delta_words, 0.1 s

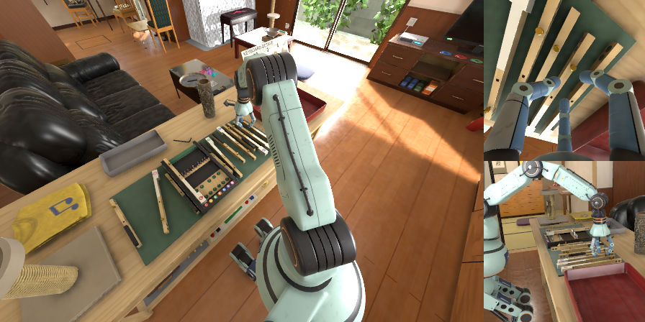R 7 613 682, 0 100 2, 70 -1 71, 40, tips 0 -15 147, 29 17 147, -30 18 147. Base. Camera 673, 0 82 57, 100 0 0

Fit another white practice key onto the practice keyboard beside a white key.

R left 1 down 4 near 1 tipaway 0 close 1t500499500i500500500m500500500 B500500500
